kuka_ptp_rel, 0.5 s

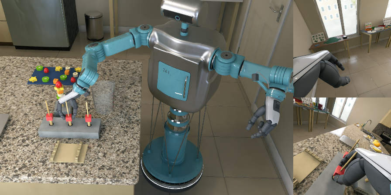R joints 87 31 -73 78 40 -89 99, 669 -241 94, 20 16 -97, 61 -79 0, 27, tips 14 24 125, 21 64 125, 4 66 125. L joints 84 95 -44 104 84 -77 63, 456 509 291, 34 -37 -87, -73 -68 0, 14, tips 15 -27 124, 15 -67 125, 7 -44 74. Torso joints 300. Base. Camera 1266 604 991, -65 -44 -62, -59 81 4

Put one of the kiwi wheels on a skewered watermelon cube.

R: PTP_REL {A1 8.33, A2 -1.26, A3 3.61, A4 -1.93, A5 4.13, A6 -7.22, A7 -5.66}
R: GRIP(66.7)
R: SET_thumb({thumb_x 0.9, thumb_y -16.6, thumb_z 0.0})
R: SET_index({index_x 0.0, index_y 21.1, index_z 0.1})
R: SET_middle({middle_x 0.0, middle_y 19.7, middle_z 0.1})
L: PTP_REL {A1 0.10, A2 -0.08, A3 0.14, A4 -0.05, A5 -0.01, A6 -0.21, A7 -0.03}
L: GRIP(14.4)
SET_torso({t1 -0.8})
